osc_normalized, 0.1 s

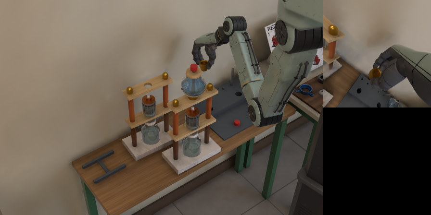R 568 -198 327, 1 0 -100, 100 -7 1, 30, tips 19 32 149, 31 81 150, 7 82 150, -14 51 68. Base. Camera -410 994 1509, 53 -51 -68, -71 -71 -2

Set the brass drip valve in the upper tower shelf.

[0.025, 0.091, 0.094, 0.001, -0.001, -0.023, 0.74, 0.000, 0.000, 0.000, 0.000, 0.000, 0.000, 0.000, 0.000, 0.000, 0.000, 0.000, 0.000, 0.000, 0.000, 0.000]
